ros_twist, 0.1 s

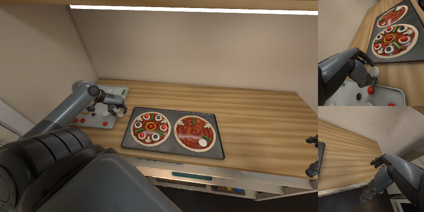R 488 -224 1094, 0 0 -100, 99 -12 0, 96, tips 17 -13 122, 29 106 123, 6 107 125, -18 107 121. L 318 486 921, 0 -1 -100, -91 42 0, 20, tips 16 -20 124, 26 -70 125, 6 -44 66, -13 -41 59. Base. Head 38 48. Camera 112 48 1452, 53 41 -74, 62 -79 0

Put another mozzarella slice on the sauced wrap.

right_twist: {linear: {x: 0.000, y: 0.000, z: 0.000}, angular: {x: 0.00, y: 0.00, z: 0.00}}
right_gripper: {position: 0.096}
right_thumb: {thumb_x: 0.000, thumb_y: 0.000, thumb_z: 0.000}
right_index: {index_x: 0.000, index_y: 0.000, index_z: 0.000}
right_middle: {middle_x: 0.000, middle_y: 0.000, middle_z: 0.000}
right_ring: {ring_x: 0.000, ring_y: 0.000, ring_z: 0.000}
left_twist: {linear: {x: 0.186, y: -0.214, z: 0.009}, angular: {x: -0.02, y: 0.00, z: -0.33}}
left_gripper: {position: 0.006}
left_thumb: {thumb_x: 0.000, thumb_y: 0.000, thumb_z: 0.000}
left_index: {index_x: 0.000, index_y: 0.000, index_z: 0.000}
left_middle: {middle_x: 0.000, middle_y: 0.000, middle_z: 0.000}
left_ring: {ring_x: 0.000, ring_y: 0.000, ring_z: 0.000}
cmd_vel: {linear: {x: 0.000, y: 0.000}, angular: {z: 0.00}}
head: {pan: 0.00, tilt: 0.00}
